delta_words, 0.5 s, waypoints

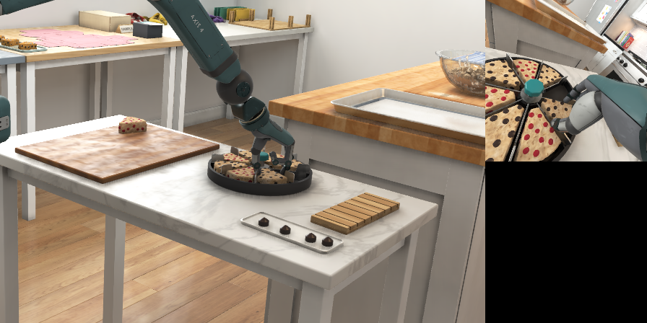R 102 489 1520, -5 98 18, 96 0 26, 26, tips 17 20 124, 15 78 125, 7 44 74. Base. Camera 534, 2 30 95, 100 -8 0

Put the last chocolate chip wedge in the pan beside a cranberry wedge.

R left 1 up 21 away 1 ccw 1 open 5t494493501i499498499m500500500 B500500500
